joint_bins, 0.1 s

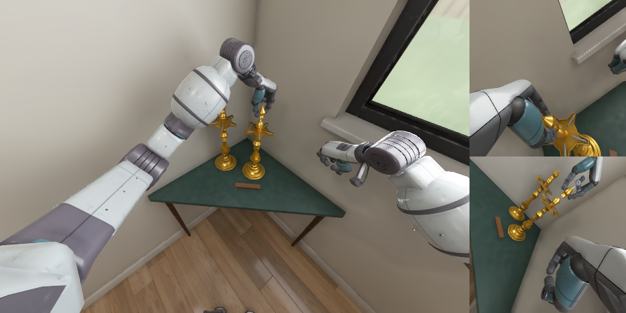R joints 23 55 -13 129 41 -75 -2, 574 -325 297, 20 -28 -94, 82 58 0, 0, tips 24 45 133, 27 71 136, 9 55 93. L joints 68 16 -39 93 51 -88 1, 752 -45 415, 0 0 -100, -67 75 0, 15, tips 22 -33 153, 24 -81 155, 9 -55 79. Torso joints 547. Base. Head 6 48. Camera 136 8 804, 66 7 -74, 10 -100 0

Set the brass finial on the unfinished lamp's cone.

128 128 128 128 128 128 128 0 128 128 128 128 128 128 128 128 128 127 128 128 128 128 129 128 1 128 128 128 128 128 128 128 128 128 128 128 128 128 128 128
